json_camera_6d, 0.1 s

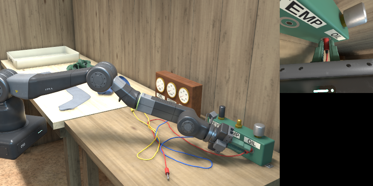R 377 202 1119, 91 41 -4, 27 -67 -69, 12. Base. Camera 1474, 0 -94 -34
{"arm": {"position": [0.377, 0.202, 1.119], "rotation": [0.313, -0.620, 0.720, 0.271, -0.668, -0.693], "gripper": 0.012}, "base": [0.000, 0.000, 0.000]}

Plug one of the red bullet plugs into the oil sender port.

{"arm": {"position": [0.377, 0.201, 1.121], "rotation": [0.303, -0.623, 0.721, 0.268, -0.671, -0.692], "gripper": 0.034}, "base": [0.000, 0.000, 0.000]}
